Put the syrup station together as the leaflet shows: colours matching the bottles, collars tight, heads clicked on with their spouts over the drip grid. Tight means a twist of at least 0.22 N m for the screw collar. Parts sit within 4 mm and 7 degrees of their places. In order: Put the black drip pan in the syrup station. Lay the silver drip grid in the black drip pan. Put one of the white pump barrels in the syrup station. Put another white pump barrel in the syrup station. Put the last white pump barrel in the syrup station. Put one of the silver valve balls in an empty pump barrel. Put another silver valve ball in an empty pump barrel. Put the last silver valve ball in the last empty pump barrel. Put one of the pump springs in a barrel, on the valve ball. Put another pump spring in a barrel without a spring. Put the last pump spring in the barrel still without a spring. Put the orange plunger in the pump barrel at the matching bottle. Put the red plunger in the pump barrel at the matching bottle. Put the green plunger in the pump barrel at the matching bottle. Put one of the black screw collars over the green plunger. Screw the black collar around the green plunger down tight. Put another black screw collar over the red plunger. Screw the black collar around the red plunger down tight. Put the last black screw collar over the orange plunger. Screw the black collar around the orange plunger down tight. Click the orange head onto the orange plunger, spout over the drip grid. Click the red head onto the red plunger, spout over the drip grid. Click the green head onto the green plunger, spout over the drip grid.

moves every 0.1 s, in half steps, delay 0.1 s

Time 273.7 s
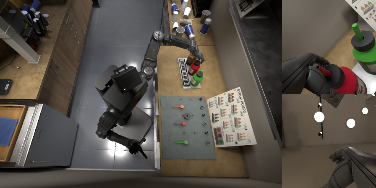C565 R496723255555443439455418535081t513490603i518589604m503590605r489590602l476588586e417793300 L619772452499600500401499514077t513506605i520416606m506416606r492466555l482467550e523712463

L490500506500602502500
L494500499500616500500i500508502
L493498496500620500500i500510503
L492498498498614500500i500512503m501506500
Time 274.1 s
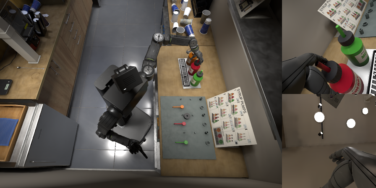C565 R496723256555443439455418535081t513490603i518589604m503590605r489590602l476588586e417793299 L617773453499600500419499559080t513506605i520408603m505411605r492466555l482467550e527719463

L494496499498582500500i500511503
L496496501i499509502m501508501
Lm501508501
Lm500508501
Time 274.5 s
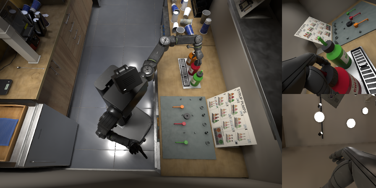C565 R496723255555443439455418535081t513490603i518589604m503590605r489590602l476588586e417793299 L617772453499600499459500591078t513506605i521418606m505412605r492466555l482467550e539722458

Li499503500m500508500
Li499502500m500509500
L500498502i499501500
L512498490i499500500m500509500
